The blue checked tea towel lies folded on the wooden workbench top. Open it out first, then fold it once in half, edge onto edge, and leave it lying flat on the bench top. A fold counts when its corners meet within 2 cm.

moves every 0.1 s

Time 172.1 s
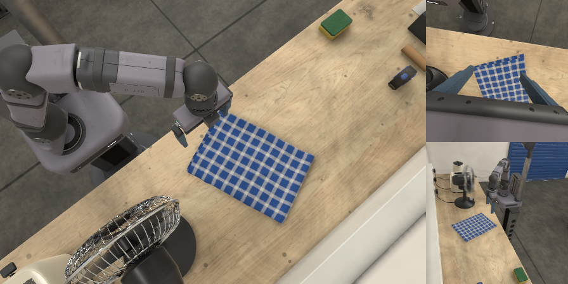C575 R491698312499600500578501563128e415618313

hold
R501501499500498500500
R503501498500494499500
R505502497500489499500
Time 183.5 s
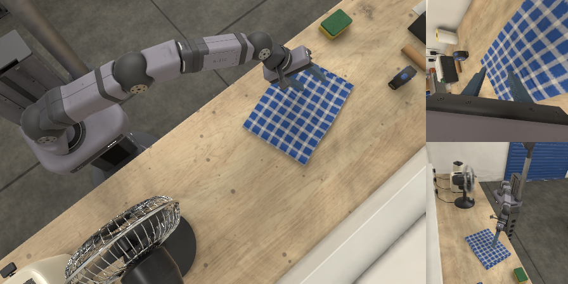C575 R575717353569572499428568485061e453657333

R506501508478474496500
R506502509478475496500
R506503508478475496500
R506503508478475496500
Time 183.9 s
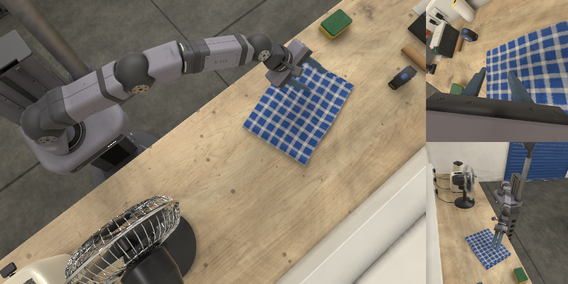C575 R578717357573569503447559439061e453659333

R505504508477475495500
R505505509477475495500
R504506509477476495500
R504507508477476495500
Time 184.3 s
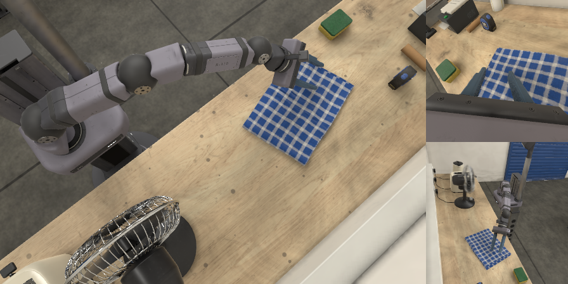C575 R580720360575566507479534408061e454661334

R503508508477477495500
R503509507479479495500
R503511506484483496500
R503513503490489497500
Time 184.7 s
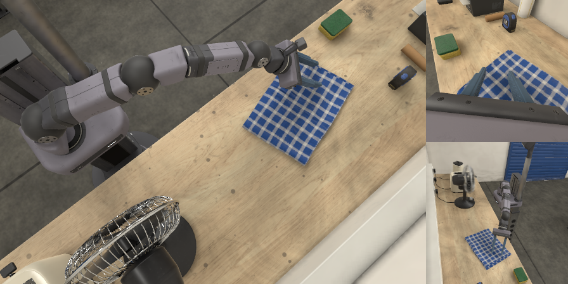C575 R581724363576564511511505401061e455663334

R504514502495495499500
R504513501
R502509501
hold
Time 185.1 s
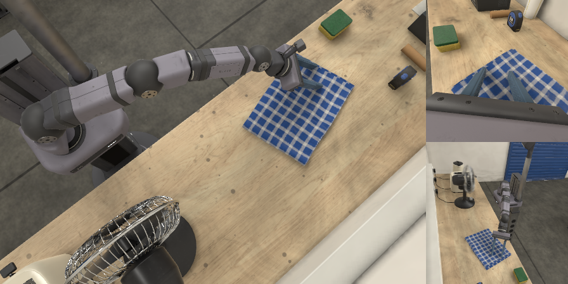C575 R582728364577563512515501401061e456668334

hold
hold
hold
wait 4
R500504499500500501490
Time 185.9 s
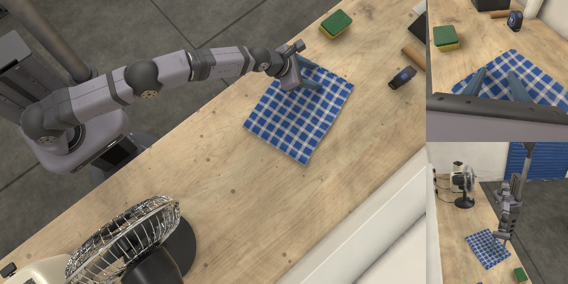C575 R582728364577563512515501401056e456668334

hold
hold
hold
R500504499500500500490
hold
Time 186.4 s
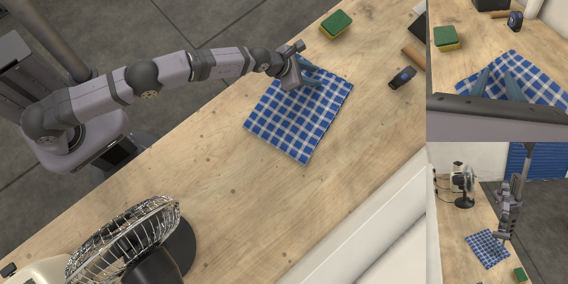C575 R583728364577563513516501401041e456668334

R499504499499501501490
R499504499499501501490
R499504500500500501490
R499504499500500501490
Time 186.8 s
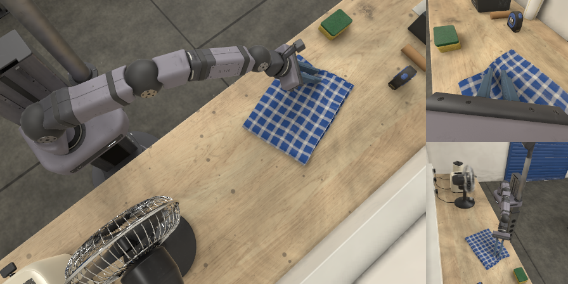C575 R582728364577563513516501401022e456667334

R500505498500500501490
R500504499500500501490
R500504498500501501494
R500504498499501501494
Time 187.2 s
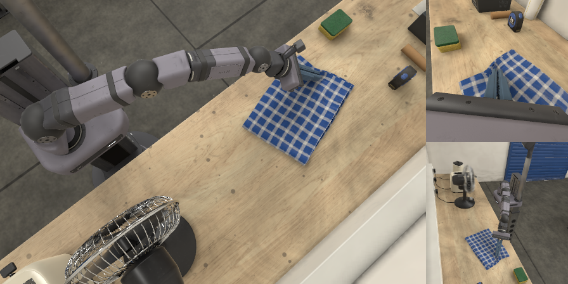C575 R583728364577563513516501401003e456668334

R499504499499500501495
hold
hold
R499504499500501501500
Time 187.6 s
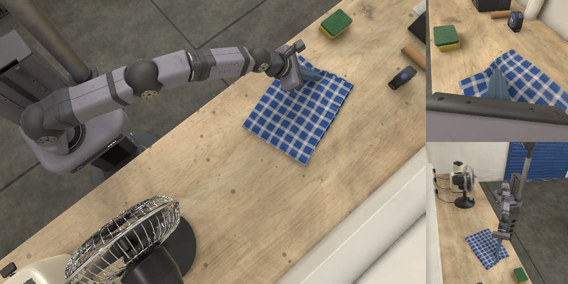C575 R583728364577563513516500401000e456668334

R499505499
hold
R499504499
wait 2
R499504499500500501520
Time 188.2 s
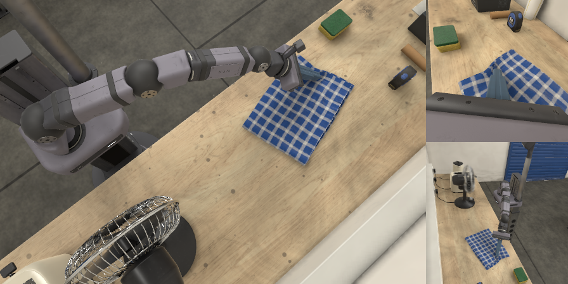C575 R583728364577562512515500401000e456667334

hold
hold
hold
R500504500500501501515
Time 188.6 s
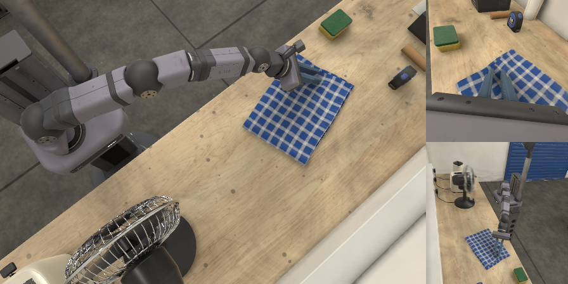C575 R583728364577562512515501401032e456667334

hold
R499505500
hold
R499504500500500502516
